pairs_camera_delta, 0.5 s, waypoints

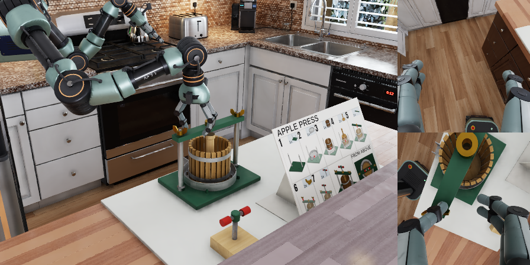R -7 -15 1223, 5 84 54, 93 15 -33, 48, tips 0 -36 146, 12 30 147, -12 30 147. L -191 -429 1855, 62 56 54, 35 41 -84, 126, tips 0 75 145, 12 -74 147, -12 -74 147. Base. Camera 746, 0 -91 -42

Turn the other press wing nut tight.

R: position x=-37 y=+8 z=-14 rotation rx=-0.6 ry=-0.4 rz=-0.1 grip=-7 thumb thumb_x=+0 thumb_y=+6 thumb_z=-1 index index_x=+0 index_y=+1 index_z=+0 middle middle_x=+0 middle_y=+0 middle_z=+0 | L: position x=-1 y=+0 z=-4 rotation rx=+0.0 ry=-0.1 rz=+0.1 index index_x=+0 index_y=+0 index_z=+0 middle middle_x=+0 middle_y=+0 middle_z=+0 | base forward=+0 left=+0 turn_left=-0.1
